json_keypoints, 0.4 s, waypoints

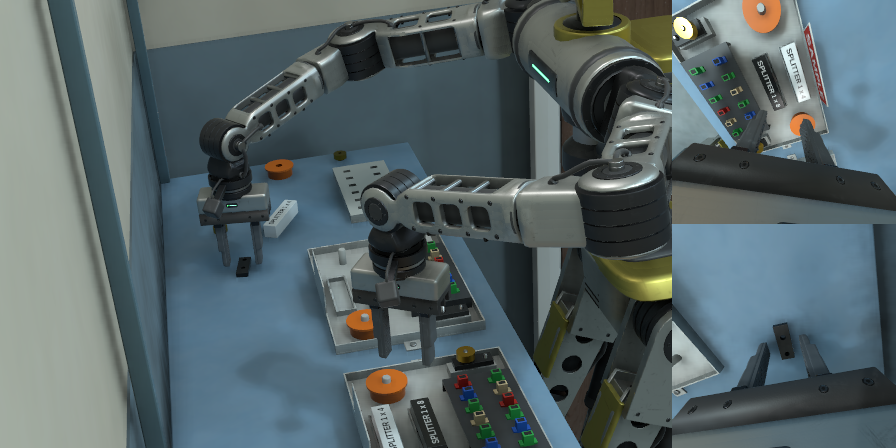R 559 -201 24, 0 0 -100, 98 -18 0, 42. L 382 276 112, 0 0 -100, 83 -55 0, 47. Base. Camera 579 1427 897, -10 -88 -46, -98 16 -10
{"right": {"points": [559.4, -200.6, 143.9, 528.8, -195.4, 23.9, 589.8, -206.8, 23.9]}, "left": {"points": [382.0, 275.8, 232.2, 409.7, 257.0, 112.2, 354.0, 294.2, 112.2]}, "base": [0.0, 0.0, 0.000]}

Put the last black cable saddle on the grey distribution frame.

{"right": {"points": [559.9, -201.1, 133.4, 529.4, -195.8, 13.3, 590.3, -207.5, 13.4]}, "base": [-0.1, 0.0, 0.000]}
